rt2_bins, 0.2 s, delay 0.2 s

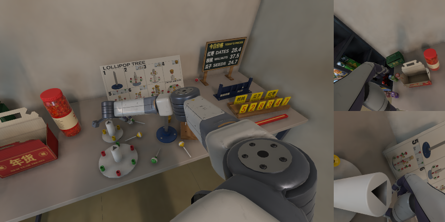R 661 -391 22, -21 -42 -88, 90 -45 0, 15, tips 15 27 124, 15 68 125, 7 45 62, -10 42 56, -22 42 51. L 623 80 547, 0 0 -100, -100 0 0, 96, tips 15 12 123, 21 -106 124, 4 -106 125, -13 -107 122, -28 -104 102. Base. Head -48 42. Camera 106 -63 632, 50 -56 -66, -75 -66 0

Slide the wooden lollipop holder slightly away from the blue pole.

0 110 112 141 137 127 116 196 128 128 128 128 128 128 128 128 130 128 128 128 127 128 129 128 128 128 128 128 128 0 128 128 128 128 128 128 128 128 128 128 128 128 128 128 128 128 128 128 128 128
